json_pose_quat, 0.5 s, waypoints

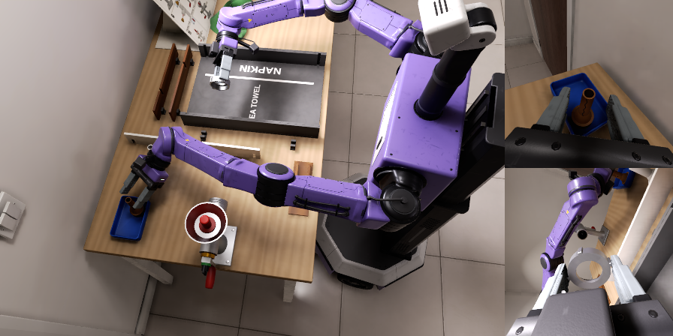R 622 -23 190, -17 97 -17, 46 -8 -89, 64. L 764 375 94, 40 78 -49, 89 -46 0, 55. Base. Camera 237 639 1156, 19 -39 -90, -95 -32 -6
{"right": {"position": [0.622, -0.023, 0.190], "rotation": [0.637, -0.728, -0.237, -0.088], "gripper": 0.064}, "left": {"position": [0.764, 0.375, 0.094], "rotation": [0.265, -0.736, -0.449, -0.431], "gripper": 0.055}, "base": [0.000, 0.000, 0.000]}

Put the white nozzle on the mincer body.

{"right": {"gripper": 0.038}, "left": {"position": [0.745, 0.277, 0.145], "rotation": [0.200, -0.798, -0.357, -0.442]}}
